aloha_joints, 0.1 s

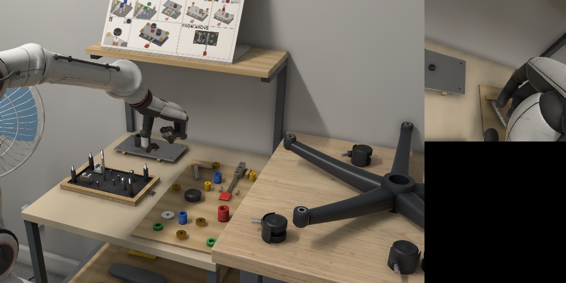R joints 7 3 109 -25 35 19, 658 -79 111, 5 2 -100, 92 -38 4, 23, tips 23 35 155, 24 97 156, 8 62 104, -14 57 93, -30 56 84. Torso joints 342. Base. Camera -494 -786 785, 81 39 -44, 43 -90 1
[0.117, 0.060, 1.896, -0.441, 0.611, 0.324, 0.17, 0.023, 0.035, 0.155, 0.024, 0.097, 0.156, 0.008, 0.062, 0.104, -0.014, 0.057, 0.093, -0.030, 0.056, 0.084, 0.342, 0.000, 0.000, 0.000]

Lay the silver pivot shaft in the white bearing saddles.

[0.079, 0.140, 1.819, -0.757, 0.745, 0.729, 0.18, 0.024, 0.034, 0.155, 0.023, 0.099, 0.156, 0.009, 0.062, 0.106, -0.014, 0.058, 0.093, -0.030, 0.056, 0.084, 0.342, 0.000, 0.000, 0.000]
